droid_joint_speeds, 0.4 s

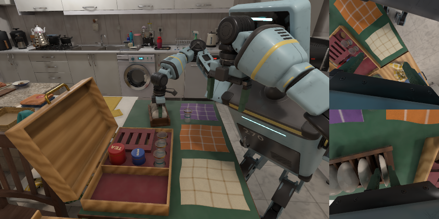R joints 64 127 -44 126 112 -66 36, 299 -517 868, 0 -1 -100, 46 89 -1, 24. L joints 154 -2 -65 81 -61 115 -84, 361 -57 1137, 0 0 -100, 0 100 0, 110. Torso joints 288. Base. Camera 827 260 1386, -52 -72 -46, -81 59 -1

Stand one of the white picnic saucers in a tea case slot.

[0.00, 0.00, 0.00, 0.00, 0.00, 0.00, 0.00, 0.83, 0.00, 0.00, 0.00, 0.00, 0.00, 0.00, 0.00, 0.00, 0.000, 0.000, 0.000, 0.000]
